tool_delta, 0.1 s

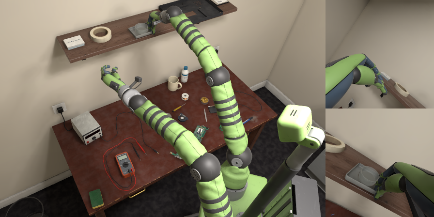R -8 915 1317, -14 97 22, -49 -26 83, 0, tips 14 33 146, 24 47 144, 6 48 144. L -186 866 945, -15 25 96, 94 34 6, 7, tips 16 -24 147, 16 -59 144, 5 -34 83. Camera 2363, 4 77 64, 100 -5 0

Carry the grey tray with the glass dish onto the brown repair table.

R512470491501503493500t502518498i497488494m500493497 L499503505500500500501t500501500i500500500m501500500
